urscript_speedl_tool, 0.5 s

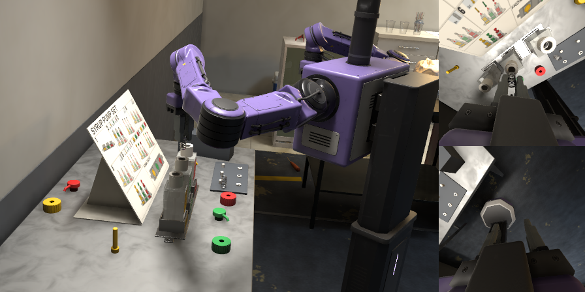R 358 442 1799, 0 100 0, 66 0 75, 52. L -63 477 1341, 0 100 0, 78 0 63, 18. Base. Camera 705, 3 35 94, 100 -8 0

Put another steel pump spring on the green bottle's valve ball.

speedl(in_tool([0.000, 0.000, 0.000, 0.00, 0.00, 0.00]), a=5) # right
rq_move(114) # right
speedl(in_tool([0.001, -0.001, 0.073, 0.00, 0.00, 0.00]), a=5) # left
rq_move(221) # left
set_base([0.000, 0.000, 0.000])
